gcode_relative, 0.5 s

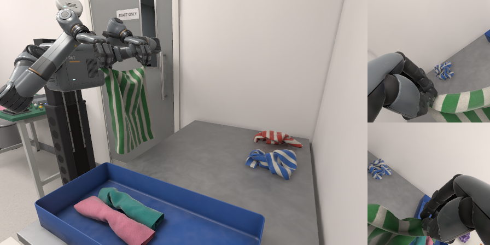R 525 -196 1217, 27 0 -96, 96 0 27, 0, tips 16 45 121, 24 57 124, 6 55 124, -13 52 121. L 527 15 1219, 26 2 -97, -96 -6 -26, 0, tips 17 -50 119, 24 -55 124, 6 -58 125, -13 -52 121. Base. Camera 1166 -758 1260, -45 83 -32, 88 48 0

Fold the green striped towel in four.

G4 P0
